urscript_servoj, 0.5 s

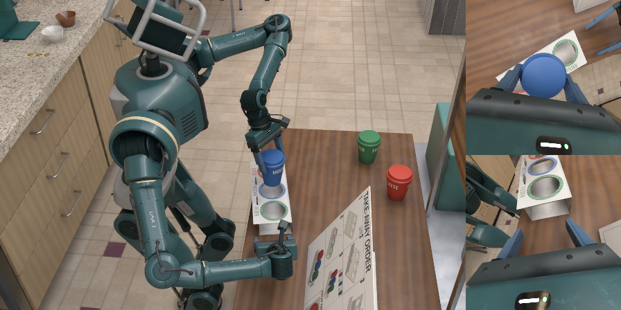R joints 20 48 -33 89 -70 81 -90, 378 -188 41, -21 83 -52, 97 24 -2, 85. L joints 102 25 -106 128 -106 69 75, 352 17 173, 27 -17 -95, -53 -85 1, 81. Torso joints 416. Base. Camera 521 -1232 1250, -17 75 -64, 98 18 -6
servoj([0.3494, 0.8370, -0.5819, 1.5551, -1.2204, 1.4183, -1.5778]) # right
rq_move(58) # right
servoj([1.7795, 0.4327, -1.8427, 2.2355, -1.8577, 1.2057, 1.3168]) # left
rq_move(68) # left
set_torso([0.416])
set_base([0.000, 0.000, 0.0000])

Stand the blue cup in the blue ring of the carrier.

servoj([1.7377, 0.4076, -1.8730, 2.2186, -1.9178, 1.1948, 1.3363]) # left
rq_move(82) # left
